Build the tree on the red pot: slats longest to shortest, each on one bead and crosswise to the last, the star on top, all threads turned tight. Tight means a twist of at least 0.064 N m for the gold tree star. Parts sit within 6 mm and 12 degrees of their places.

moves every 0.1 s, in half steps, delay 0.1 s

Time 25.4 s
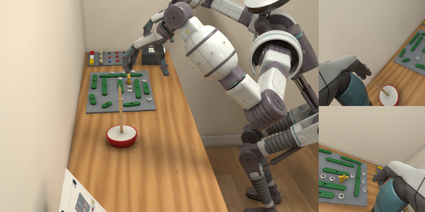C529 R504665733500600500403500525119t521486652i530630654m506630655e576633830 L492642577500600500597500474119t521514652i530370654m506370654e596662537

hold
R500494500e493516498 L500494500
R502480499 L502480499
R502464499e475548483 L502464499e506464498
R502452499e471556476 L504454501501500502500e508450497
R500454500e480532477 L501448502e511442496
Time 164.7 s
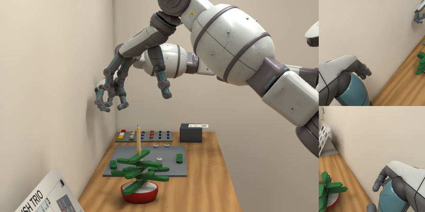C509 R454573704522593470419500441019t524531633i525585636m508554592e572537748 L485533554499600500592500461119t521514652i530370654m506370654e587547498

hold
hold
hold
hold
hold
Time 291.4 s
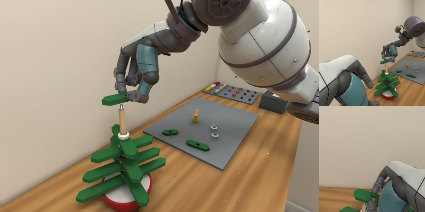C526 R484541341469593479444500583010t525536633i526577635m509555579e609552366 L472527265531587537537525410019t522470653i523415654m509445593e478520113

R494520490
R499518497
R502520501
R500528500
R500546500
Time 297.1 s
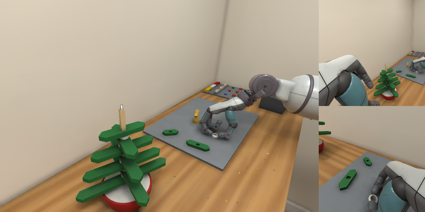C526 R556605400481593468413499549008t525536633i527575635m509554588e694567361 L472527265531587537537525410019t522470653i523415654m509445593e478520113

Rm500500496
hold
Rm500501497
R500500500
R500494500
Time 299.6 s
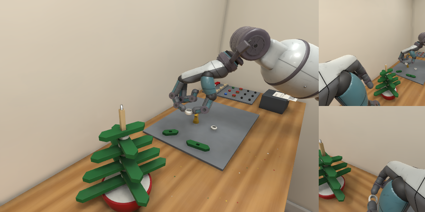C526 R521562372481593468413499549008t524536633i527575636m509555582e659560371 L472527265531587537537525410019t522470653i523415654m509445593e478520113

R434440448
R433440447500500500500
R433444445
R432448444500500500500
R430452443
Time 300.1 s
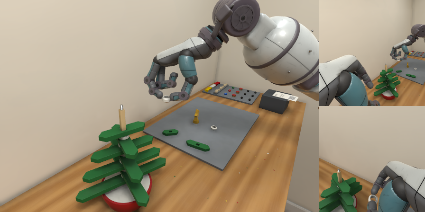C526 R505548359481593468413500549008t524536633i527575636m509555582e641555373 L472527265531587537537525410019t522470653i523415654m509445593e478520113

R426460441e415470492
R428470442
R442484451
R458498464
R478500482
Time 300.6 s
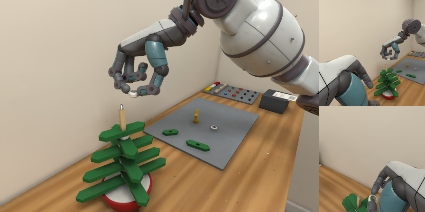C526 R487541344482593467413500549008t524536633i527575636m509555582e619549370 L472528265531587537537525410019t522470653i523415654m509445593e478520113

hold
hold
hold
R492504485
R484508470
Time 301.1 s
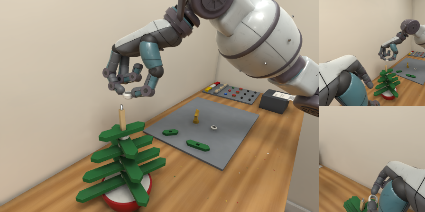C526 R485541343481593467413500549008t524536633i527575636m509555582e616549369 L472527265531587537537525410019t522470653i523415654m509445593e478520113

R485516472
R490522484
R497524492
R501522498
R502532501
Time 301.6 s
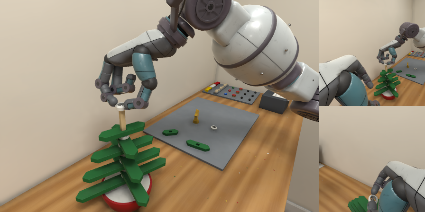C526 R482546338481593467413500549008t524536633i527575636m509555582e614552368 L472527265531587537537525410019t522470653i523415654m509445593e478520113

R500546500t500503499e512518499
R500550500t500502499i500497499m500500501
R500540500m500500502
R500524500
R500508500m500500502
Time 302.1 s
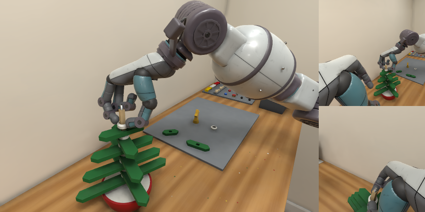C526 R482556338481593467413500549008t524536633i527575636m509555583e616557367 L472527265531587537537525410019t522470653i523415654m509445593e478520113

hold
hold
hold
R500502500t500501499i500499499
R500504500t499500500i500499500
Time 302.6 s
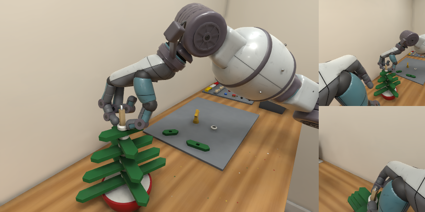C526 R482556338481593467413499549008t524536633i527575636m509555584e617558367 L472527265531587537537525410019t522470653i523415654m509445593e478520113

R500502500t500499500i500501500
R501498503
R511488519t500498500i500502500
R522482537500502500500t500498500i499504500m500500501
R537486547500514500500t500495500i499507500m500500505
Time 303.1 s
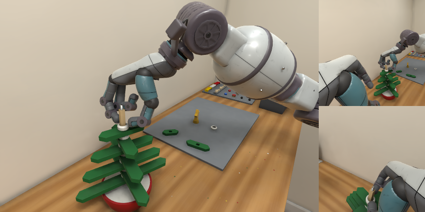C526 R484555340481593468413500549010t524535633i526576636m509555584e618557367 L472528265532587537537525410019t522470653i523415654m509445593e478520113

R546498547500526500500t500494500i499509499m500500506
R550512538500532500500t500496500m500500506
R549524531500536500500t500499500e547506508
R547532527501536498500t500502500i500501500m500500502
R545534527501536498500
